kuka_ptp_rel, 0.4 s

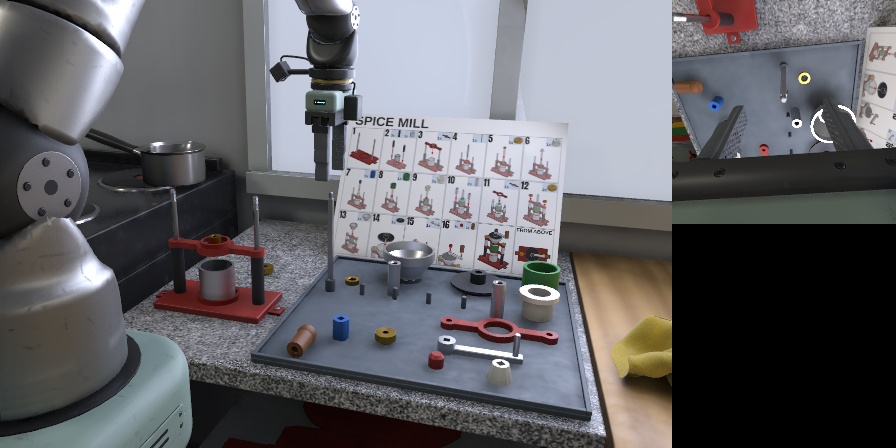R joints 11 32 3 94 -2 55 83, 580 -82 218, 0 1 -100, 100 0 0, 73. Torso joints 564. Camera -289 -352 414, 91 27 -30, 29 -96 1

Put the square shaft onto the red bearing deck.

PTP_REL {A1 0.43, A2 1.54, A3 0.50, A4 0.87, A5 -0.45, A6 -2.35, A7 0.27}
GRIP(37.3)
